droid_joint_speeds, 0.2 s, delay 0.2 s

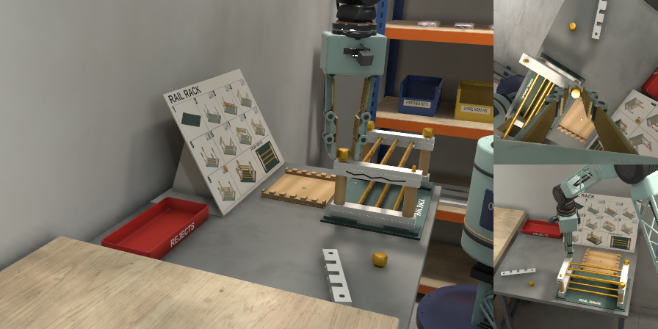R joints 14 27 106 0 47 121, 719 -176 972, 0 0 -100, 71 -71 0, 37. Torso joints 14. Base. Camera 1700 452 1316, -69 -65 -32, -69 72 3

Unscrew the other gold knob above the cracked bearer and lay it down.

[0.00, 0.00, 0.00, 0.00, 0.00, 0.68, 0.92, 0.000, 0.000, 0.000, 0.00]
